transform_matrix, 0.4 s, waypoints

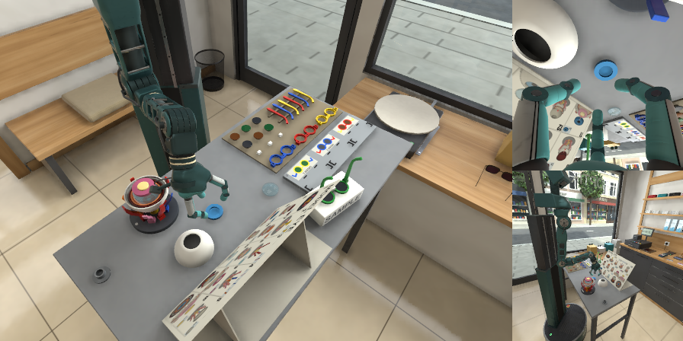R 315 162 85, -6 29 -95, -93 32 16, 60, tips 0 -38 152, 33 19 152, -33 19 152. Base. Camera 794 261 759, -66 4 -75, 5 100 1
matrix: -0.352 -0.934 -0.061 0.315 -0.900 0.321 0.295 0.162 -0.256 0.159 -0.954 0.085; gripper: 0.060; thumb: 0.000 -0.038 0.152; index: 0.033 0.019 0.152; middle: -0.033 0.019 0.152
base: 0.000 0.000 0.000

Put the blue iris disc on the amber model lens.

matrix: 0.077 -0.997 -0.020 0.297 -0.996 -0.078 0.039 0.167 -0.041 0.017 -0.999 0.055; index: 0.034 0.019 0.152; middle: -0.033 0.019 0.153
